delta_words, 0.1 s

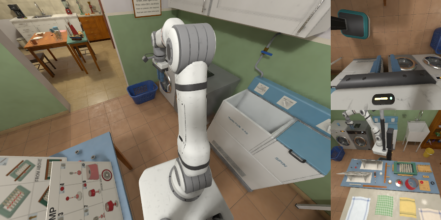R -31 406 630, 0 100 0, -52 0 85, 26. Base. Camera 772, 0 75 66, 100 0 0

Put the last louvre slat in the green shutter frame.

R left 1 up 1 near 2 tipaway 0 B501499507
